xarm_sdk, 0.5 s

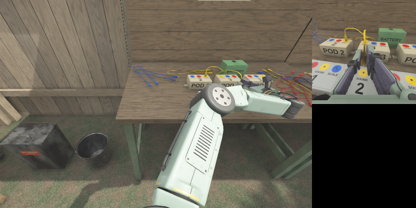R 867 -456 116, 97 18 -17, 18 -98 0, 11. Base. Head 0 40. Camera 241 0 502, 77 0 -64, 0 -100 0
arm.set_servo_cartesian([866.8, -456.3, 115.6, -179.4, -79.9, 9.8])
arm.set_gripper_position(76)
base.move(0.0, 0.0, 0.0)
head.move(0.0, 40.1)

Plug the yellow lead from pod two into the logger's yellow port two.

arm.set_servo_cartesian([866.7, -455.1, 95.4, -185.8, -80.2, 16.1])
arm.set_gripper_position(0)
